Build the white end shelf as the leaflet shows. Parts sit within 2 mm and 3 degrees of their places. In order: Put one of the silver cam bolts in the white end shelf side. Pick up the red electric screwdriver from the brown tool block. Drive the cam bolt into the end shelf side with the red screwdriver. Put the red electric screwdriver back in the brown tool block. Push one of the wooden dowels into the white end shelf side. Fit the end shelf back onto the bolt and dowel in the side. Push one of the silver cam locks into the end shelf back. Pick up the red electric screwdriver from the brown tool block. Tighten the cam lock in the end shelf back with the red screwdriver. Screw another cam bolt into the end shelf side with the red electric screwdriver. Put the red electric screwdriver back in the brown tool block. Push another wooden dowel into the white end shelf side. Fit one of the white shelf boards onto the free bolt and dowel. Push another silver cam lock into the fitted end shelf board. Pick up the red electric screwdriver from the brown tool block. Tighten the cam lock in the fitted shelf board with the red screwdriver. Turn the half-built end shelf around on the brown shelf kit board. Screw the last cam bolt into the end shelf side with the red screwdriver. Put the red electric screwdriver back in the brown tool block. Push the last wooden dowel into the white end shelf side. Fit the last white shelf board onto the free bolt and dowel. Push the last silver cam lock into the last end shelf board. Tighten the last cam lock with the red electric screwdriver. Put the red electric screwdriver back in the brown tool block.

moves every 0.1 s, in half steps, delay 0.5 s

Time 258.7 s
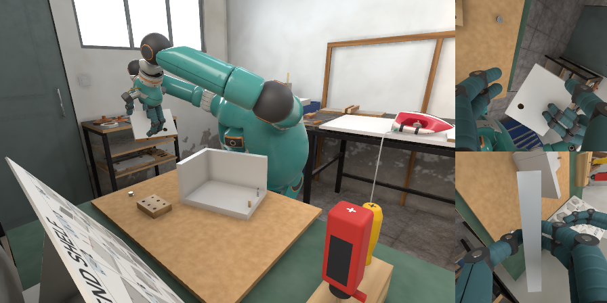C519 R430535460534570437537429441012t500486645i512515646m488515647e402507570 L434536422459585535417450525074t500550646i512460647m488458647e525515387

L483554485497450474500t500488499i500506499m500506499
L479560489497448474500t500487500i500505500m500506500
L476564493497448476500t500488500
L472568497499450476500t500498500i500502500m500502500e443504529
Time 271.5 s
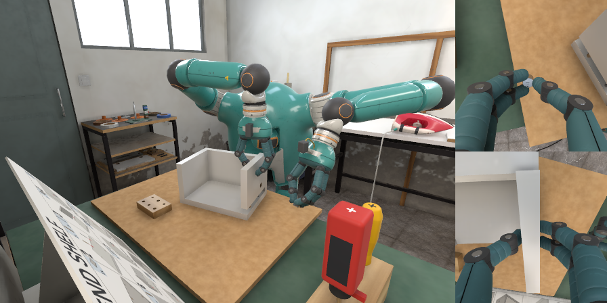C519 R516563402500600501590500457012t500486645i512515646m488514646e462501452 L543575380458585470443501582004t500510646i512489647m488490647e638517419

R498534500t500527485i500480491
R498536500
R498538500t500528484i500479491m500478490
R498536500t500529483i500477490m500476489
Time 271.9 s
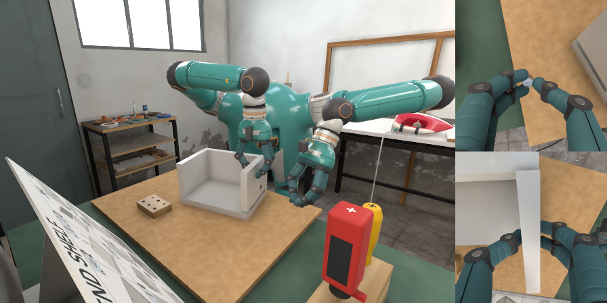C519 R516564402500600500590500457011t500486645i512514646m488514646e461502452 L543575381458585470443501582004t500510646i512489647m488490647e638517419

Rt500530483e502508496
hold
hold
R500516500502500500500
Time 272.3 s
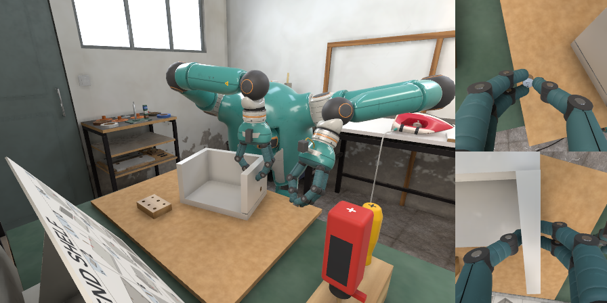C519 R516566402501600500590500457011t500486644i512515645m488514646e461503452 L543575381458585470443501582004t500510646i512489647m488490647e638517419

R500500502500500500500
R494486504496500492500
R484470509493500484500 L498496502500502500500
R471448516489500477500 L491486511500512500500
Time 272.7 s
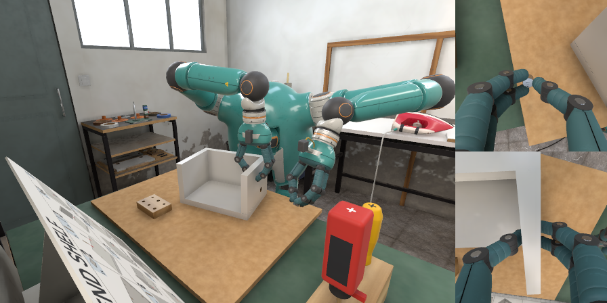C519 R516566402501600500590499457011t500486644i512514645m488514645e461502452 L543575381458585470443501582004t500510646i512489647m488490647e638517419

R461438520484500471500e409482551 L481472519500524500500
R453436523484500465500e397486566 L466454532500534500500
R449438525484500465500e398502570 L450440545500538500500
R443442527482500465500e400512575 L443432551500540500500
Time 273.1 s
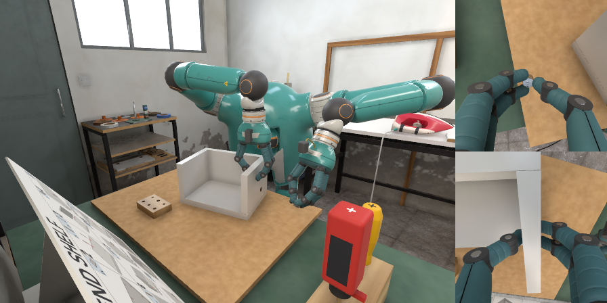C519 R515565402505600498590495457011t500486644i512515646m488515646e456501454 L543575380457586470443500582004t500510646i512489647m488490647e638517419

R441448529482500465500e404522581 L443432553500538500500
R438452531484500463500e411526589 L443430555500538502500
R436458531484500463500 L441432555500536500500
R432464532484500465500 L439434555500536500500
